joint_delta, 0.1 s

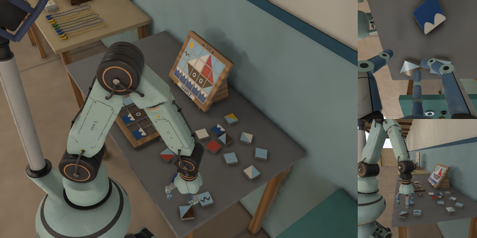R joints 57 15 136 16 26 -20, 159 -280 55, -1 1 -100, 62 -78 -1, 49, tips 0 -63 147, 15 9 147, -15 9 146. Torso joints 270. Base. Camera -298 -577 1074, 54 40 -74, 60 -80 1

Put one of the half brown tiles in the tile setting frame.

R547530471496500412501t500499500i500500500m500500500 B500500500
